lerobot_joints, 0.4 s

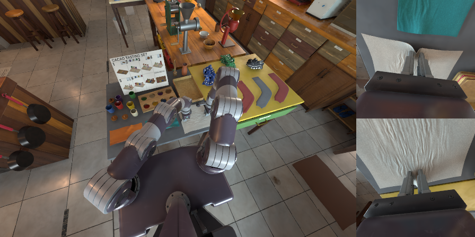R joints 29 62 16 85 -1 17 63, 426 -394 13, 0 0 -100, 100 -3 0, 15. L joints -47 91 -10 53 0 46 -45, 431 -207 13, 0 0 -100, 100 -3 0, 15. Torso joints 827. Base. Camera 4 -22 845, 47 -14 -87, -30 -96 0
{"right_j1.pos": 29.1, "right_j2.pos": 61.8, "right_j3.pos": 15.8, "right_j4.pos": 84.7, "right_j5.pos": -0.7, "right_j6.pos": 17.4, "right_j7.pos": 63.4, "right_grip.pos": 16, "left_j1.pos": -46.8, "left_j2.pos": 90.8, "left_j3.pos": -10.3, "left_j4.pos": 53.2, "left_j5.pos": -0.1, "left_j6.pos": 46.1, "left_j7.pos": -44.9, "left_grip.pos": 16, "t1.pos": 826.7, "forward.pos": 0.0, "left.pos": 0.0, "turn_left.pos": 0.0}

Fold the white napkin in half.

{"right_j1.pos": 29.4, "right_j2.pos": 62.2, "right_j3.pos": 15.8, "right_j4.pos": 84.5, "right_j5.pos": 0.5, "right_j6.pos": 17.3, "right_j7.pos": 61.9, "right_grip.pos": 4, "left_j1.pos": -46.8, "left_j2.pos": 91.2, "left_j3.pos": -10.2, "left_j4.pos": 52.9, "left_j5.pos": -0.1, "left_j6.pos": 46.0, "left_j7.pos": -44.9, "left_grip.pos": 3, "t1.pos": 826.2, "forward.pos": 0.0, "left.pos": 0.0, "turn_left.pos": 0.0}
